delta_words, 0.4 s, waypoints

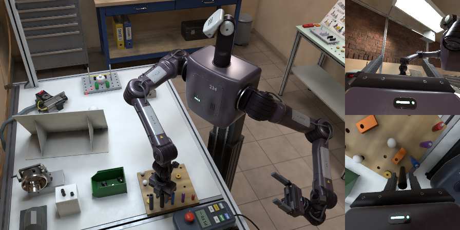R -7 1200 835, 0 100 0, 84 0 -54, 34. L 410 964 723, -81 -57 15, 19 0 98, 110. Base. Camera 1282, 2 65 76, 100 -3 0

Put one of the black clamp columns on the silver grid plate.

R up 1 tipaway 0 close 24 L right 0 tipaway 0 B500500500
